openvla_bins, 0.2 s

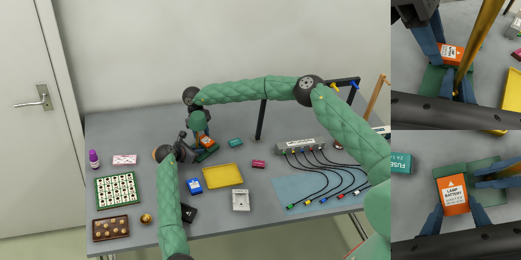R 32 33 1838, 21 84 50, -70 49 -52, 48. L 20 87 1797, 67 -7 74, 65 54 -54, 11. Camera 1341, 2 -72 -70

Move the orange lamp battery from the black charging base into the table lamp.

129 128 127 128 128 128 87 128 128 128 128 128 128 0
